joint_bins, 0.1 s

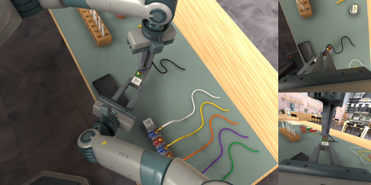R joints 92 -7 -124 109 4 -84 -58, 614 216 85, 87 42 -27, 44 -90 0, 35. L joints 89 38 -82 88 89 -98 127, 671 249 128, 0 0 -100, 98 -22 0, 15. Torso joints 634. Camera 375 1 731, 33 26 -91, 80 -58 13

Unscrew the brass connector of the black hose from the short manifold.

128 128 128 128 128 128 128 49 128 128 128 128 128 128 106 59 128
